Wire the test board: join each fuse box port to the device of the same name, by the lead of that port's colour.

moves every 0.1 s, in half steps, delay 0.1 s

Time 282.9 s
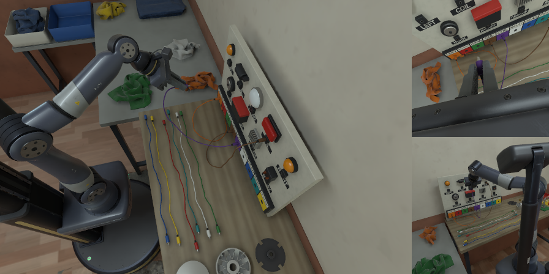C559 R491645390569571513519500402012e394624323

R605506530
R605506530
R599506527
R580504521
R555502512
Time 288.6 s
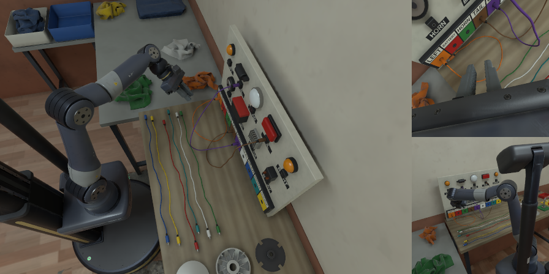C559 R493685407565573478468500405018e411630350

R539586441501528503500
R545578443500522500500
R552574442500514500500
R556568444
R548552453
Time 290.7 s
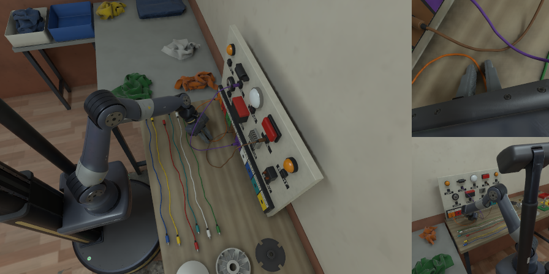C559 R515728383557574465448500415018e430638357

hold
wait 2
R501500498
hold
hold
R482492508
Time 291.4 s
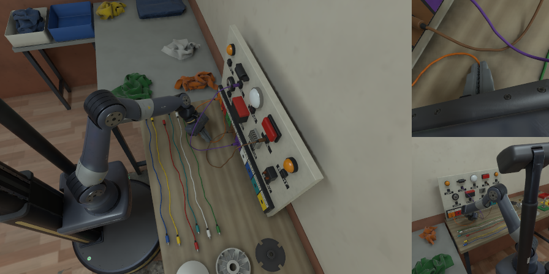C559 R514728383557574465448500415003e430638357

R461484522500502500500
R443478530500508500500
R437478532500514500500
R433480532500518500500
R428484531500520500500
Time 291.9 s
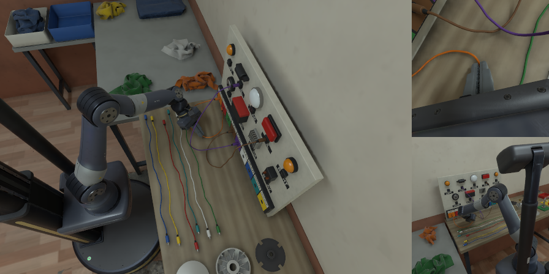C559 R506725389556574463445500417003e424637358

R426490531500522500500
R426494528499522502500
R424498522499522502500
R421500519500522500500
R421502516500522500500
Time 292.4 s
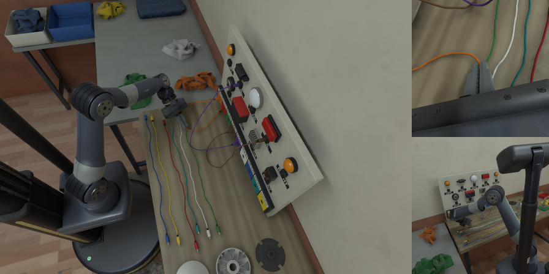C559 R484722398547574452428500430003e418637364

R422504514502520501500
R431504510502516501500
R445504504499512502500
R470502502
hold
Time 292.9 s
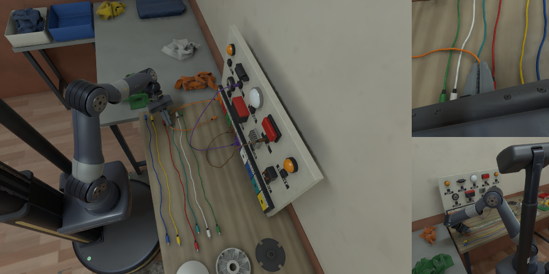C559 R465723402538574445418500443003e413638367

hold
R501500498
R498500499500500500520
hold
hold
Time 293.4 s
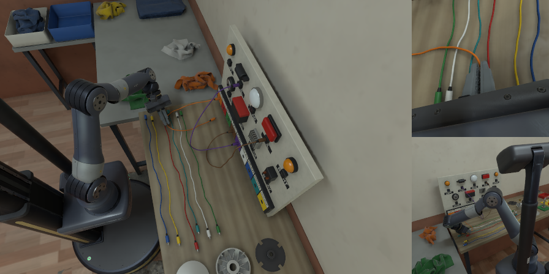C559 R464724402537574445417500444009e413638368

R501498498
hold
hold
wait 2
R505492498501492498500
R513484500501482498500
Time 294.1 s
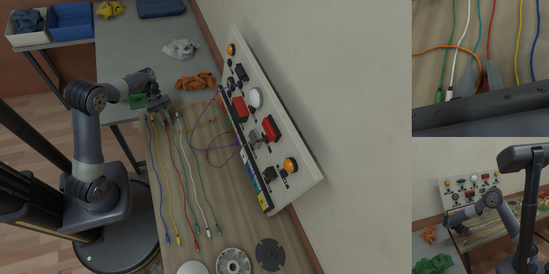C559 R464723402538574445418500443023e413638368

R520474502500472500500
R526468503500464500500
R530466503501462498500
R531468506499462497500
R531470506498460499500
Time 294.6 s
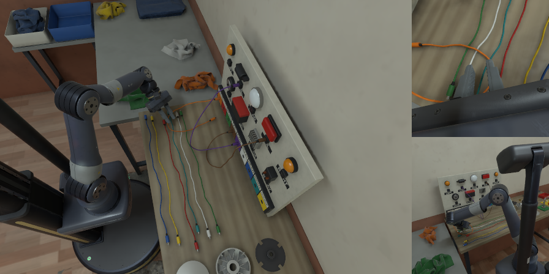C559 R470716403553574458438500422023e410634361

R534472505500460500500
R536476506501462498500
R537480507501462498500
R541482509501460498500
R541484509501460498500
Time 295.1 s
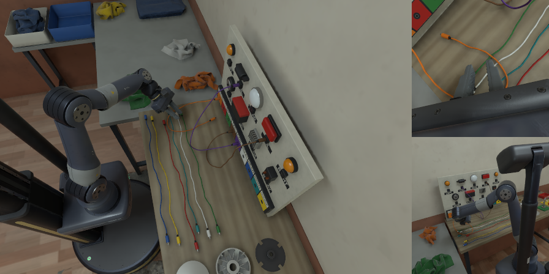C559 R480710405565573480470500405023e408630351

R541490509499462497500
R541494509501462498500
R543498510501460498500
R544500508501460498500
R543504510501462498500
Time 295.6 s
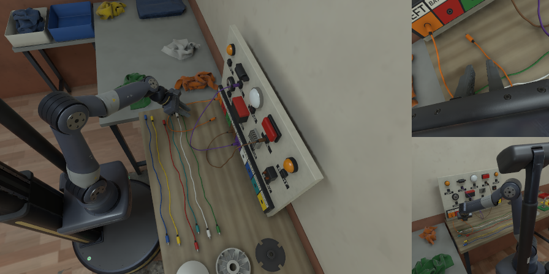C559 R491708408569572504507500400023e408628345

R542508511502462496500
R540512510501462498500
R538514509500462500500
R540514510503460499500
R541516509503464499500
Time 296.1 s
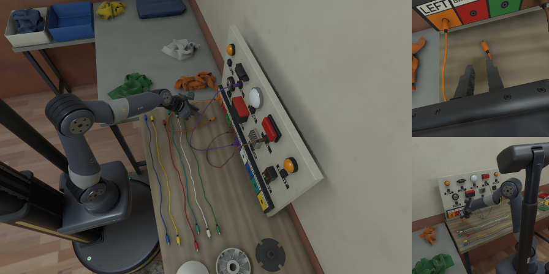C559 R502712412564572529541500409023e413628343

R547518510501478498500
R550520513
R531516510
R511504501
R501498498
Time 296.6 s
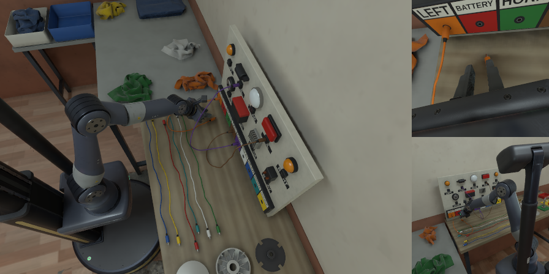C559 R513716414559571538553501415023e422632346

hold
R501500498
R512510500
R525522500
R531532501
R527536501
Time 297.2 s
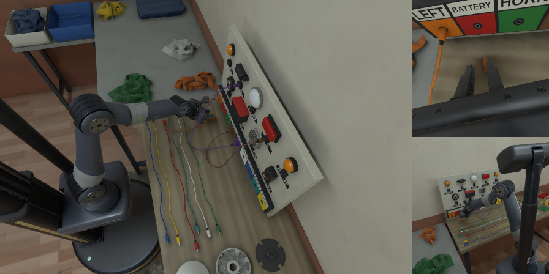C559 R516719415560571538553500415023e425633348

R516532500
R504526497
R499520497
R498518499
R498510499
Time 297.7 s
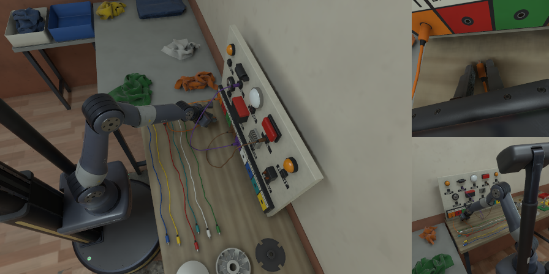C559 R520727415559571538553500415023e430636351

hold
hold
R501500498501502498477
hold
R498500499500500500500
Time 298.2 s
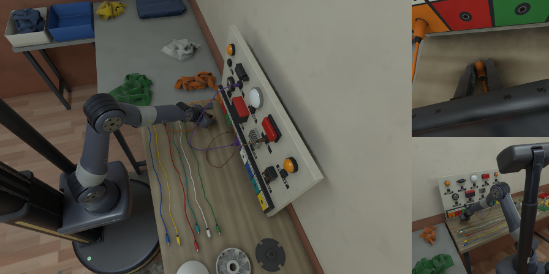C559 R520728415560571538553500415021e431637352

hold
hold
hold
R496478498
R489452496
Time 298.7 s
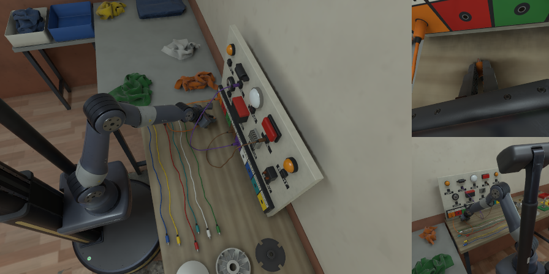C559 R520728415560570538553500415012e431637352

R473428495500504500500
R461416492500508500500
R455406496500508500500
R458406502500510500500
R462404507500510500500
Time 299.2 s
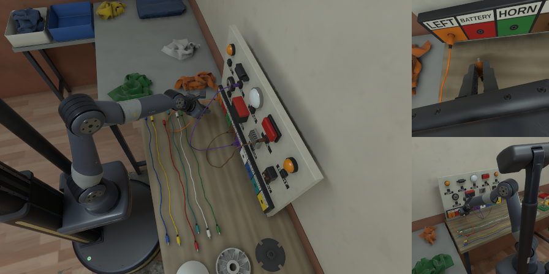C559 R512710414562571535549500413012e419630345

R467402510500510500500
R474402511500510500500
R477400513500510500500
R482400515500508500500
R487400516500508500500
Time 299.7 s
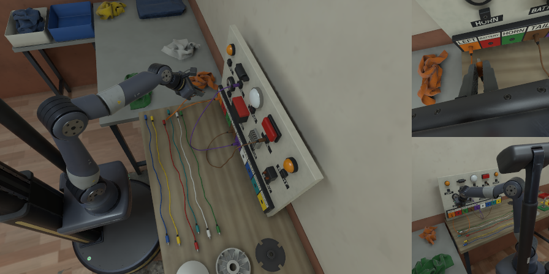C559 R503681417565571528539500408012e409627340

R491402516500510500500
R497400519500510500500
R508404523500510500500
R523408524501510498500
R546426528501506498500
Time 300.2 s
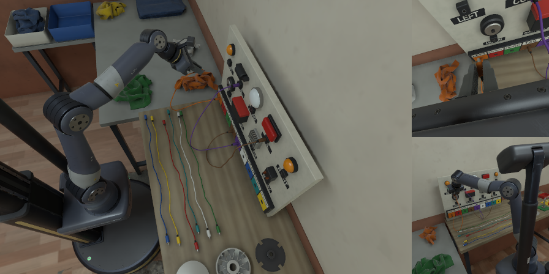C559 R503654423567571522531500405012e411628344

R566446529501504498500
R568474526
R557492517
R532496508
hold
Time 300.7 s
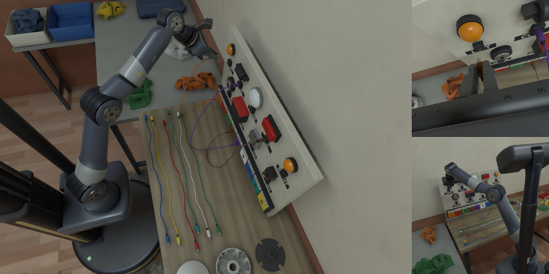C559 R518645429568571520528500404012e426638360

hold
R498498495500500500500
hold
hold
hold
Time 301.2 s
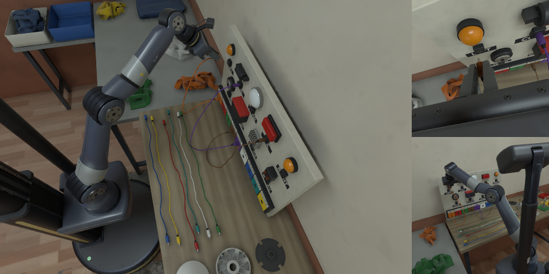C559 R518645429568570520528500404012e427639361

hold
hold
R504516500
R511532501501500498500
R515538501
R515532501
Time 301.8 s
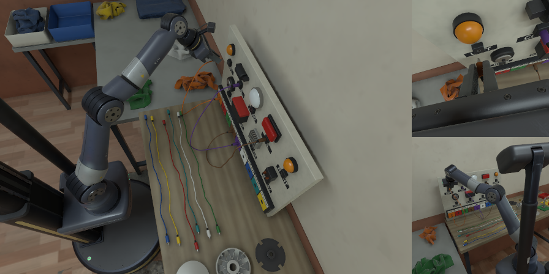C559 R520650430569570520528500404012e427639360

R517524502
R517512502501500498500
R517502502
R517498502
R515498501
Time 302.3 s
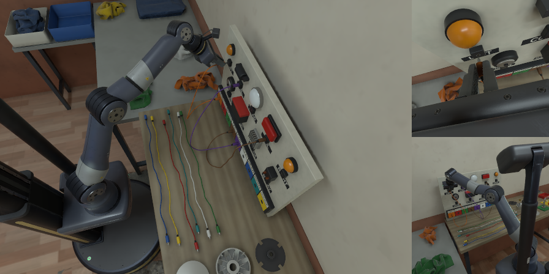C559 R525654431569569520528500404012e429640361

R513498500
R513498500
R517498502
R519496503
R520496504
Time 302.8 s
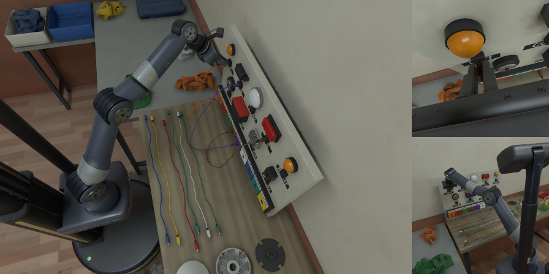C559 R528655432568570520528500404012e433644364

hold
R514496503
hold
hold
R504496500
R496496498
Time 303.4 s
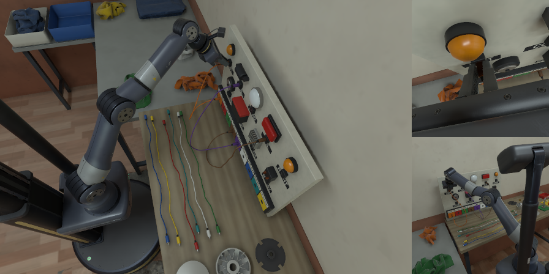C559 R528655432568571519528500404012e435645365

R495496497
hold
hold
R497496496500500500511
hold
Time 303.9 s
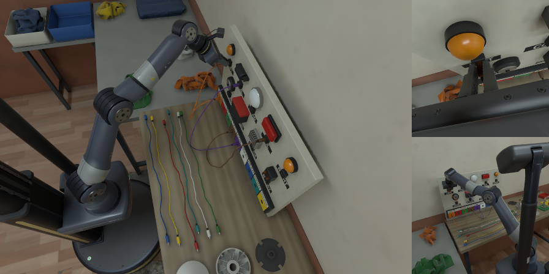C559 R528655432569569520528500404012e433643364

hold
hold
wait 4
R497498496
hold
hold
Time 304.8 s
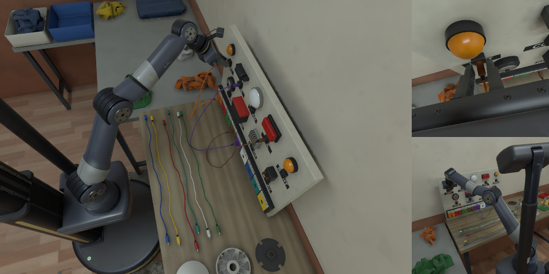C559 R528654432569569520528500404023e432643364

hold
R476488489
R451478482
R421472473
R404482468
R392488464
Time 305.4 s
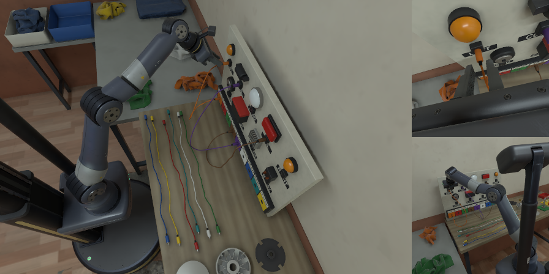C559 R521652430569569520528500404023e424636358

R391496466500498500500
R401500469499490502500
R413502471498478504500
R423502474500468504500
R430506478500464504500
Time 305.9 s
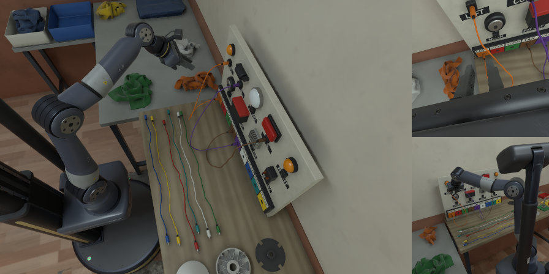C559 R491650421567569526536500407023e405626339

R432512479498462504500
R435520481498462504500
R441530484498462504500
R446540486498460504500
R457550490498460504500
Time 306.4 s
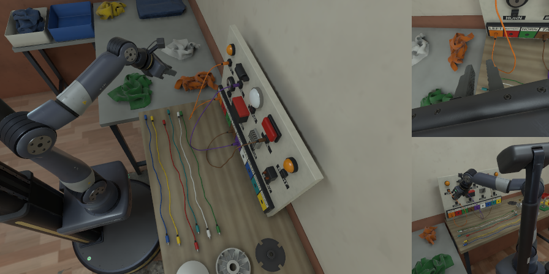C559 R475654417555571544563500422023e394624323

R469558494499462502500
R479566500499462502500
R485568503496460503500
R493570505496460503500
R499570506497462501500
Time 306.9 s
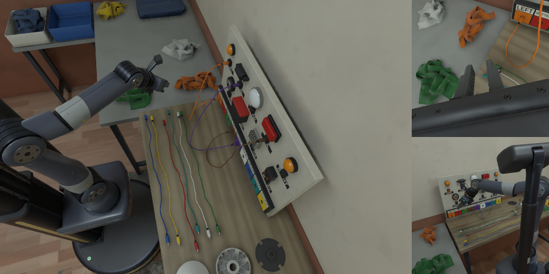C559 R465672416532574560588500453023e390624319

R502570505498462499500
R503570506497460501500
R507570508497460501500
R511570508496460498500
R516566509496462498500
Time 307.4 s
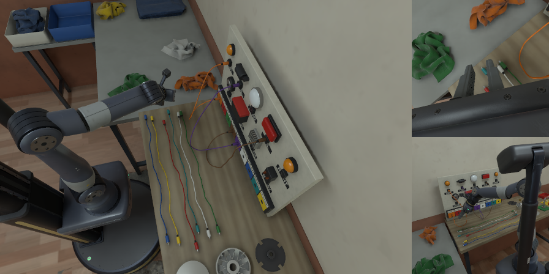C559 R465689418510576565599500484023e400624328

R522566510497462501500
R528564511497462501500
R533562511496466498500
R534556512499480497500
R532546508
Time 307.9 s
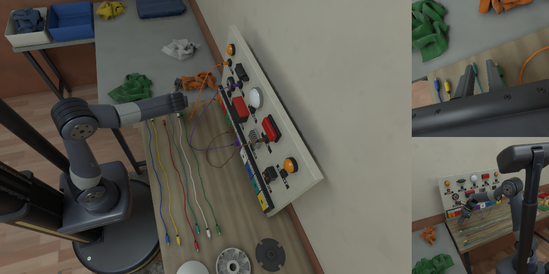C559 R472709422485578561597500523023e418629341

R520526504500498500500
hold
hold
hold
hold
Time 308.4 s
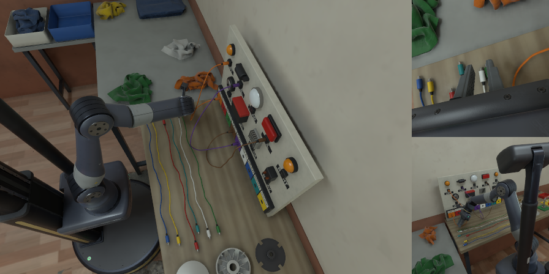C559 R477716423483578560596500526023e425632345

hold
hold
hold
R500498500
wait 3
R505514496506498501497
R512530495510496503500
R515540494511494504500
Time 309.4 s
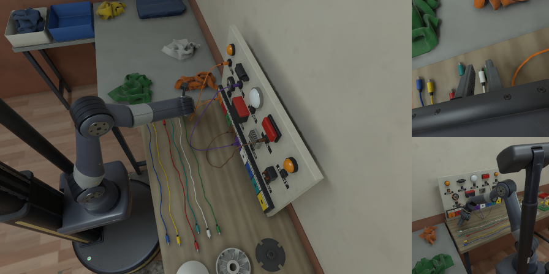C559 R477717423483577562596500527020e426633345

R509538496512492502500
R504532497509494500500
R501524498504498500500
R499518497502500501500
R497520496
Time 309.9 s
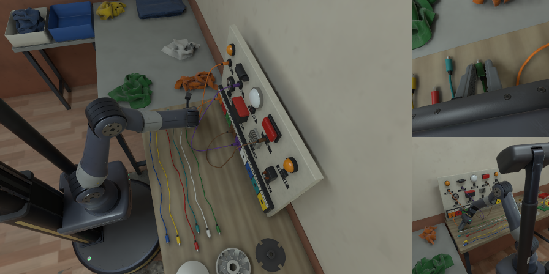C559 R479725423478571567595500532020e433637347

R497522496498500499480
hold
hold
R498520499
hold
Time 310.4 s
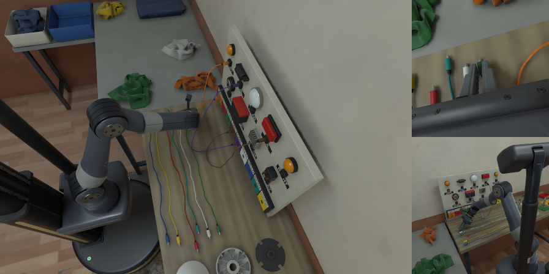C559 R480726422478570568595500531009e434637347

hold
hold
hold
R496506500495500502523
R496492500
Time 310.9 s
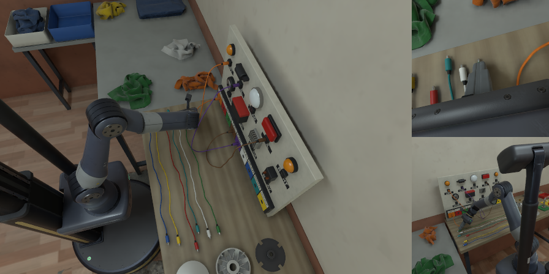C559 R480726422478570568595499531000e434637347

R496474503
R496456498
R496454498
R496462498
R498478499
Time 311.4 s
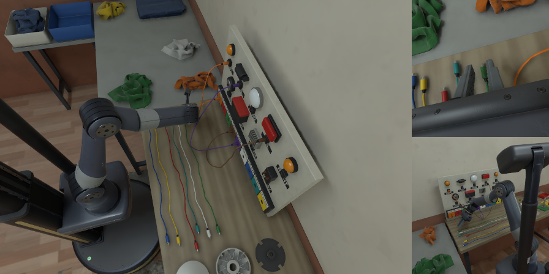C559 R479718423478571567595500531023e430635346

R499492497
hold
hold
hold
hold
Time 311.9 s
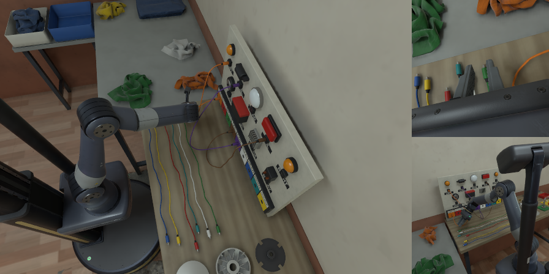C559 R479716422478571567595500531023e429634345

hold
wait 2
R501522498
R501544498500502500500
R500548500
R498540499500502500500
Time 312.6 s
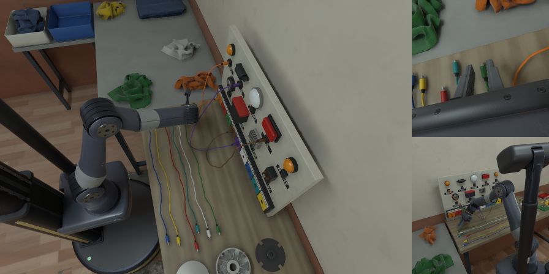C559 R479721423478571567595500531023e431635346

R501532498
R499524497
R499512497
R498502499
hold
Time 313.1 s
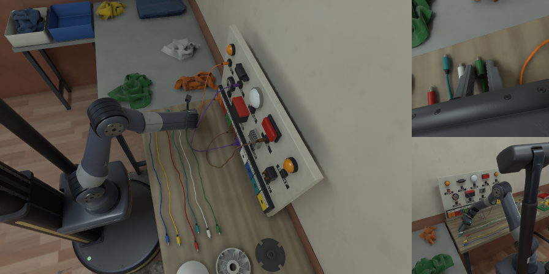C559 R479729423479571567595500530023e434637348

R498500499500500500477
hold
hold
hold
hold
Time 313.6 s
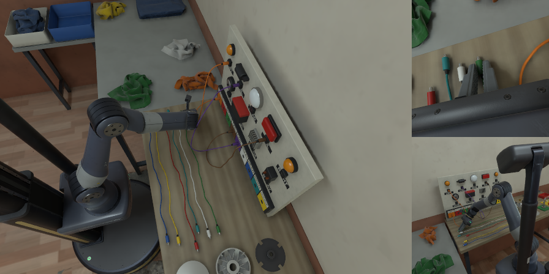C559 R479729423479571567596500530012e434637348

hold
R498474499
R497450496500504500500
R496436495501516498500
R494436494502530501500
R491438491502536501500
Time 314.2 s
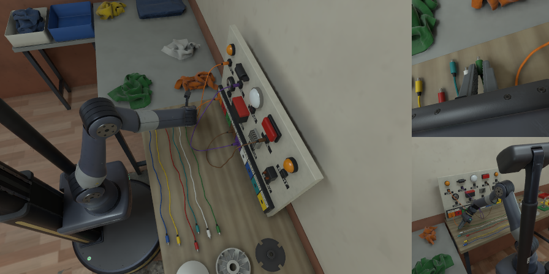C559 R479720422483571568597500525012e429634345

R490440485500538500500
R484440480500538500500
R479446475500538500500
R474454468500538500500
R471462461499536502500
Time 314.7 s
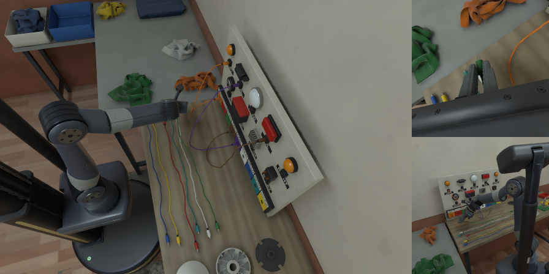C559 R476706419505570571600500493012e409626334

R476468453499536502500
R481476447500538500500
R490482442500538500500
R499488440499538502500
R508494439497538501500
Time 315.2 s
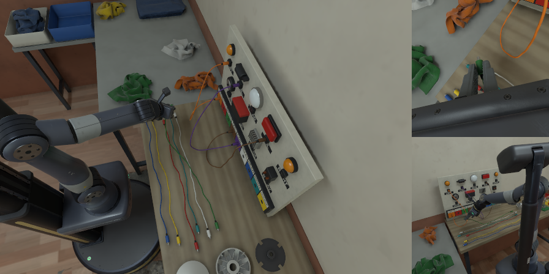C559 R470697406531570564590500456012e390624320

R518498442498538499500
R533502452500538500500
R545506463499538502500
R556508476499540502500
R559510489500540500500
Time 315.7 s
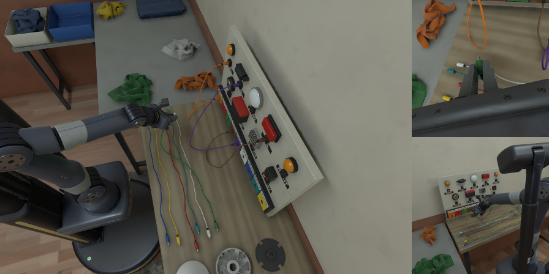C559 R475697393549571551572500430012e384625316

R560510499500538500500
R561510506500538500500
R561510510500538500500
R563510514501536498500
R575512518501526498500
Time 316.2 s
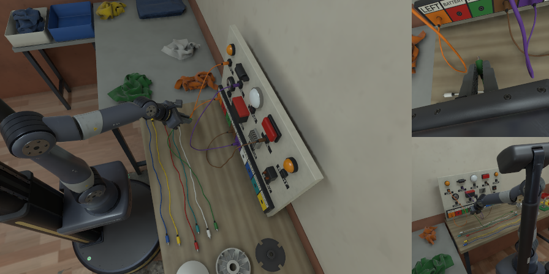C559 R492699392564571528540500408012e396624325

R590516524500514500500
R601518528
R598516529
R583512523
R562508516
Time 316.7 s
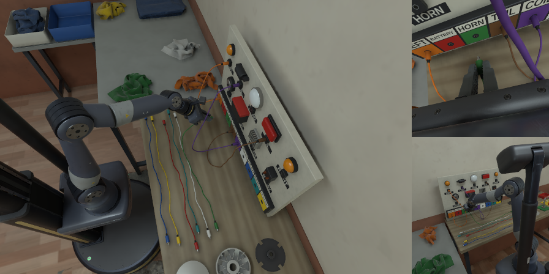C559 R516704399567571519528500404012e416628340

R532504508
hold
hold
hold
hold
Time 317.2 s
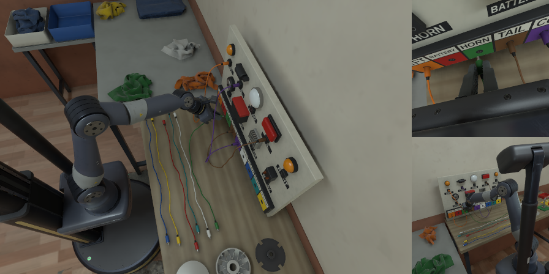C559 R525705401568571520528500404012e422631344

R499498497
hold
hold
hold
hold
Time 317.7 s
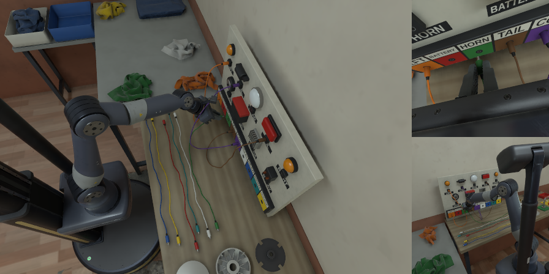C559 R525705401568571520528500404012e422631344

hold
hold
hold
hold
hold
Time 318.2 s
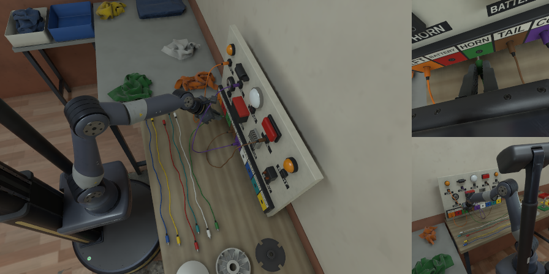C559 R525705401568571520528500404012e422631344

hold
R504516500501500498500
R509532500
R512540502502500496500
R512534502
